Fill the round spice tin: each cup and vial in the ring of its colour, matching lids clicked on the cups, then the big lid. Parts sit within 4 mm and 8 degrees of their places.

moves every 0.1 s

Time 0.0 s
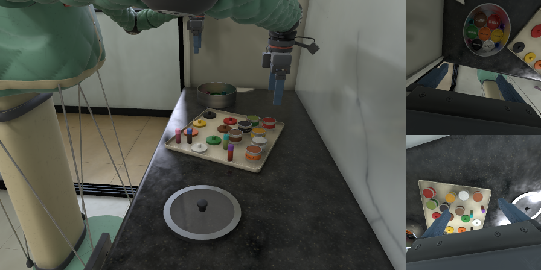C529 R553573445500600500490500401110e491492337 L497568582500600500490500401110e407549663

R499499499 L498498499
B495499502
B483497507
L497498500 B467494513
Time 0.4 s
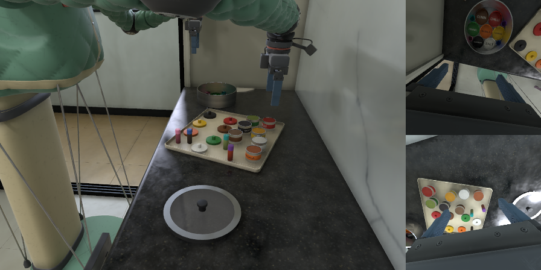C529 R551574447499600500491500400110e489492338 L492569584499600500491500400110e402549663

B455492517
L492496499 B448490519
R496496498 B449491519
B457492517
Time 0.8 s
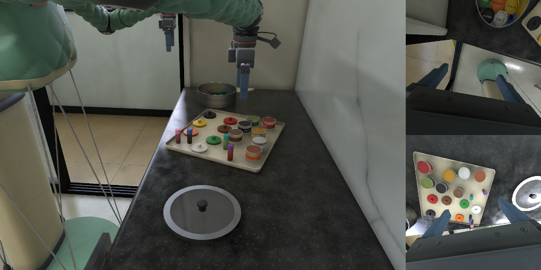C529 R528571454501600500497500400110e476491342 L462568588500600500497500400110e372549662

B471495512
B487498507
B497501514
B501504529
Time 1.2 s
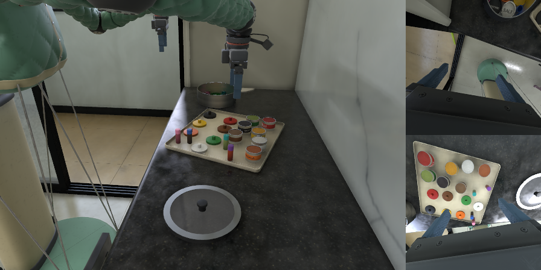C529 R527574461499600500500500400110e474492347 L456569592499600500501500400110e361549662

B501506547
B500508557
B499508562
B499508556
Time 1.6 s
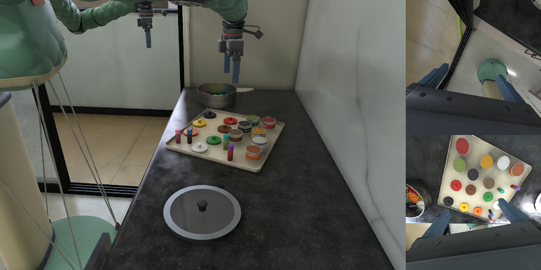C529 R526572490500600500515500401110e492491371 L438569610500600500515500401110e330549665

B500506546
B501504529
hold
hold
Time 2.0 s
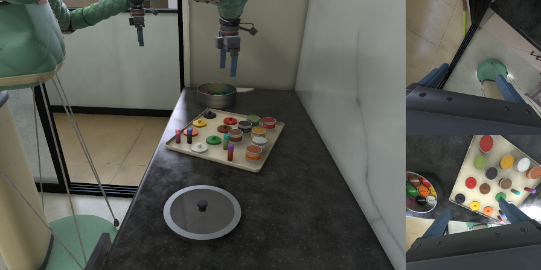C529 R525573508500600500523500403110e501492386 L426569620500600500524500403110e315549666

hold
hold
hold
hold
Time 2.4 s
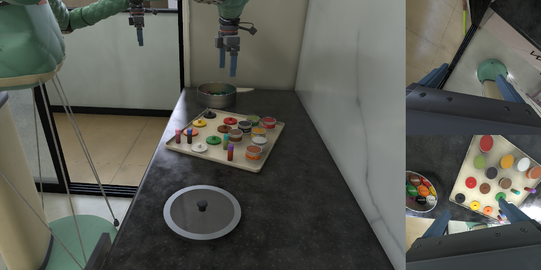C529 R524572508500600500524500403110e502492387 L425568619500600500524500403110e313549665

hold
hold
hold
hold
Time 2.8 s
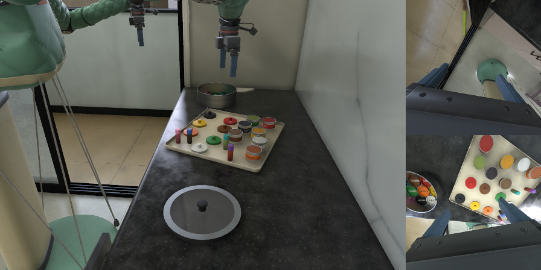C529 R525573508500600500523500403110e501492386 L426569619500600500524500403110e314549666

R500500493500500500460
R502502487500500500460
R506506475500500500460
R509509464500500500464
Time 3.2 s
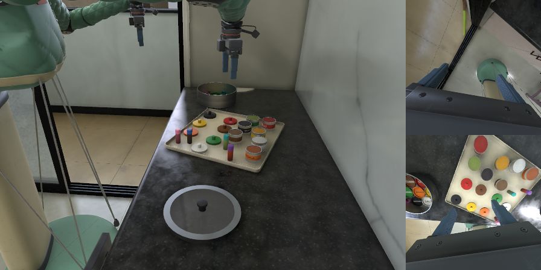C529 R526575501500600500523500403069e500493382 L426569620500600500523500403110e314549666

R512512453
R514515449e486505466
R514517446500501500500
R514518447
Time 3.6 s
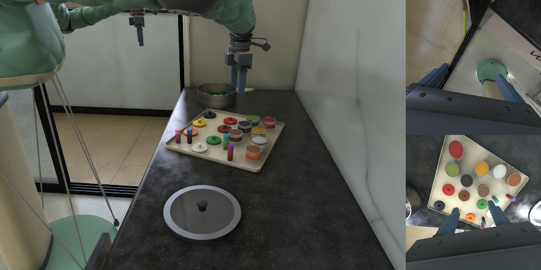C529 R532581480500600500523500403065e493495366 L426568619500600500524500403110e314549666

R514519448
R514521447500501499500
R514523448
R514526448e484508476
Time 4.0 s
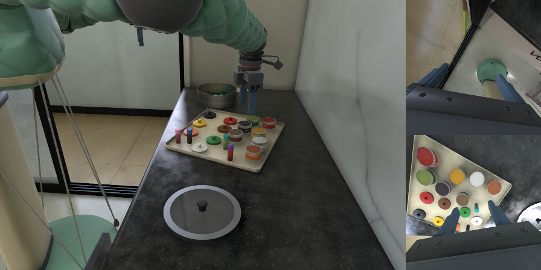C529 R538591459500600500522500402065e484499352 L426569620500600500524500403110e314549666

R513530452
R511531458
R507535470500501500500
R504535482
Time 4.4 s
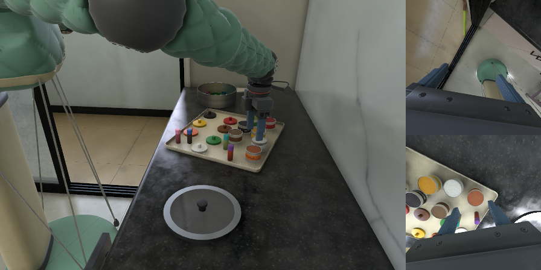C529 R541603444500600500521500402065e478503344 L426568619500600500524500403110e314549666

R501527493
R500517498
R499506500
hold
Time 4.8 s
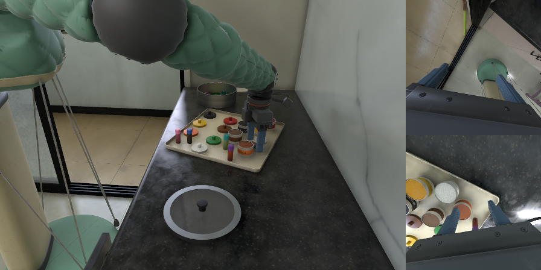C529 R542612443500600500521500402065e479507345 L426569619500600500524500403110e314549666

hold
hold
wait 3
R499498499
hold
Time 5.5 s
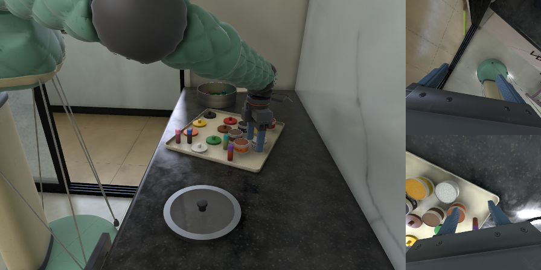C529 R542612443500600500521500402065e479507345 L426568619500600500524500403110e314549666

hold
hold
R499494499
R499489500
R495486505e503494503
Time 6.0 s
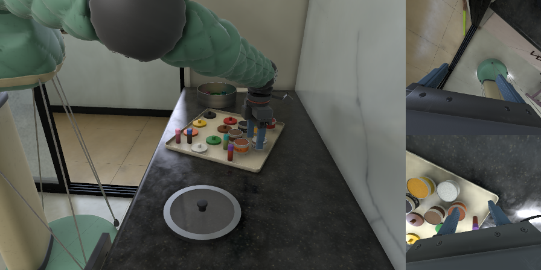C529 R542609443500600500521500402065e478506344 L426568619500600500524500403110e314549666

R490488511500500500494e506494507
R484492519
R480497525
R482504522
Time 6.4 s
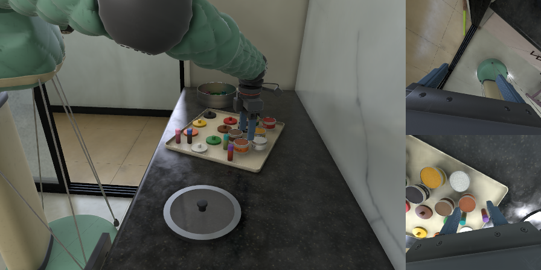C529 R535607452500600500521500402059e480504347 L426568619500600500524500403110e314549666

R488509515501499500500
R494512506
R498511500
R499506498
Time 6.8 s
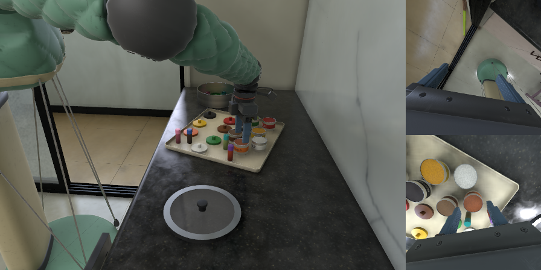C529 R533611454500600500522500402059e482507349 L426569619500600500524500403110e314549666

hold
R499499499
hold
hold
R499507500
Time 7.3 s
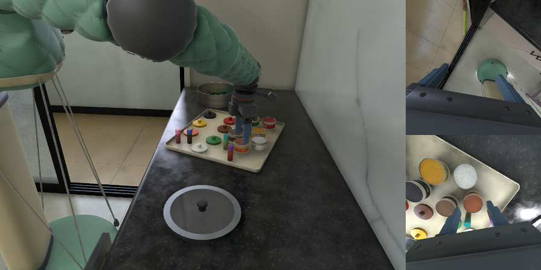C529 R533612454500600501522500402059e482507349 L426569620500600500524500403110e314549666

R499514500
R499518500
R500515500500501500500
R499509499
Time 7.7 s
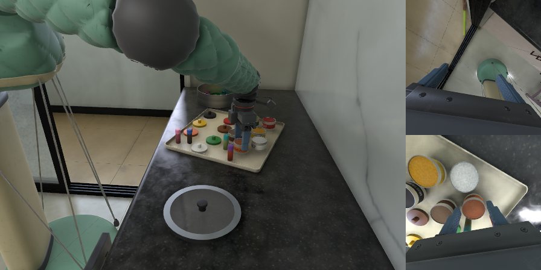C529 R533619455500600500521500402059e483511351 L426569619500600500524500403110e314549666

R499502499500500500500
hold
hold
R499499499500500500482
hold
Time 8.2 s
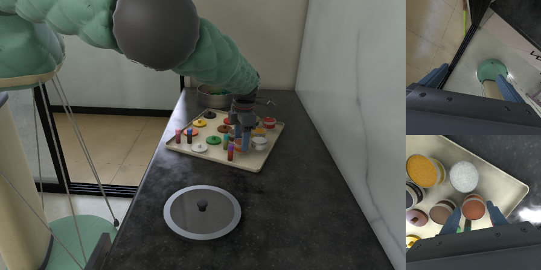C529 R533619455500600500521500402059e483511351 L426569619500600500524500403110e314549666

hold
hold
R500498499
R500494499
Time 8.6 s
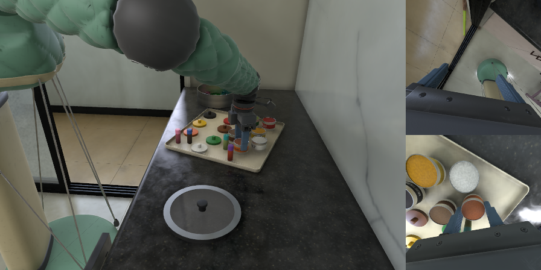C529 R533619455500600500521500402049e483511351 L426569619500600500524500403110e314549666

R499487499
R499479499500500500490e501489499
R499473500
R498473507
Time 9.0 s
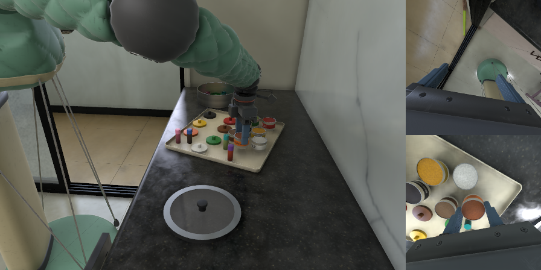C529 R533612455500600500521500402049e482507350 L426568619500600500524500403110e314549666

R497478516
R495482531
R494483544
R492486551e523500539
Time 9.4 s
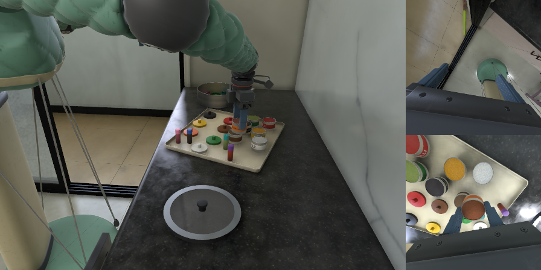C529 R532604467500600500521500402048e487505357 L426568619500600500524500403110e314549666

R492488552e523501543
R491490554e523500546
R492492553
R492493553
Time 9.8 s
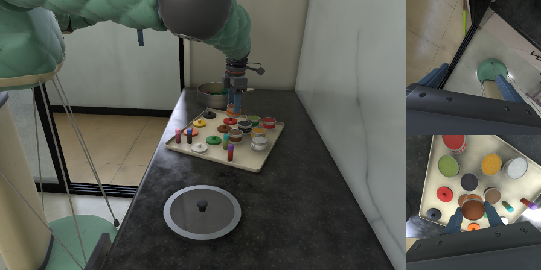C529 R529601490500600500521500402048e496505374 L426569620500600500524500403110e314549666

R491493553
R491494553
R492495553
R492496554e512506554
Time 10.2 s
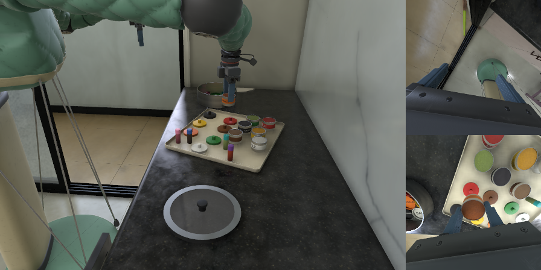C529 R527599512500600500521500402048e503507393 L426569620500600500524500403110e314549666

R491496555e510505555
R491497555e508505556
R492498554
R492498554
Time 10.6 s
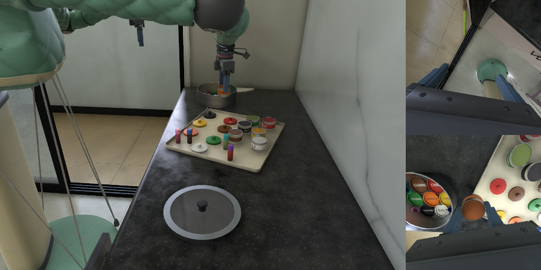C529 R524598536500600500521500402048e507508415 L426569620500600500524500403110e314549666

R492498554
R492500552
R492501552
R492503546
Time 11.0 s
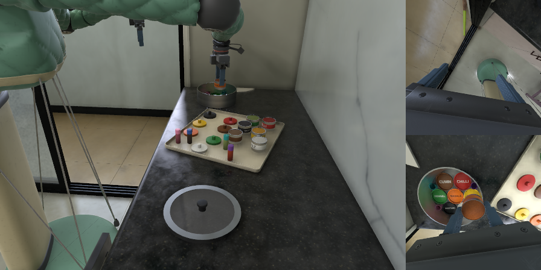C529 R521599556499600500521500402048e507511436 L426569620500600500524500403110e314549666

R493504539
R496505525
R497505513
R499502504
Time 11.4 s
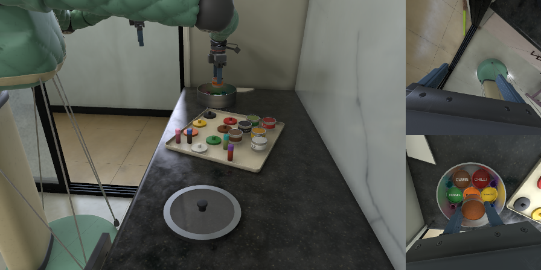C529 R519602571500600500521500402048e505514448 L426569620500600500524500403110e314549666

hold
hold
hold
hold
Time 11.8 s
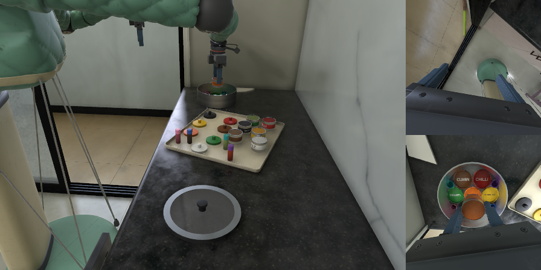C529 R519602571500600500521500402048e505514449 L426569619500600500524500403110e314549666

R499499499
R499499498
hold
R499498498
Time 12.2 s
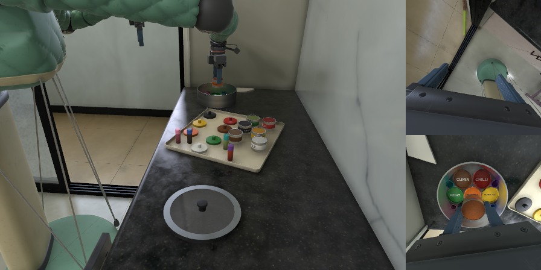C529 R519602571500600500521500402048e505514449 L426569620500600500524500403110e314549666

hold
hold
R499503499
R499510499
R498520500
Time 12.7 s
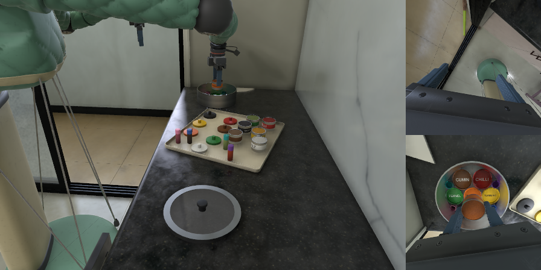C529 R519605571500600500521500402048e505515449 L426569620500600500524500403110e314549666

R498528501
R498530500
R499525499
R499517499
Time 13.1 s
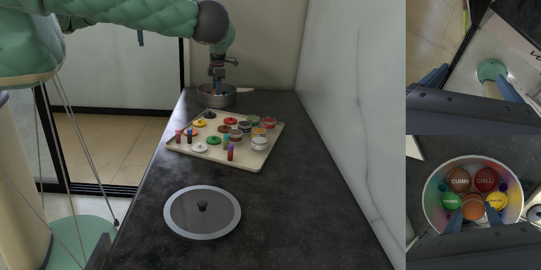C529 R519617572500600500521500402048e503522451 L426569620500600500524500403110e314549666

R499511499
hold
hold
R499499499
hold
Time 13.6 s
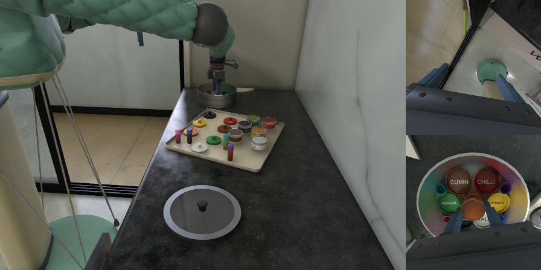C529 R519620572500600500521500402048e502524452 L426569619500600500524500403110e314549666

R499499499500500499510
R499499499500500499505
hold
hold
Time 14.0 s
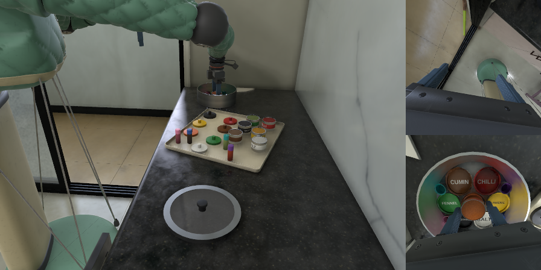C529 R519620572500600500521500402057e502524452 L426569620500600500524500403110e314549666

hold
hold
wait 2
R499496499
R499492499
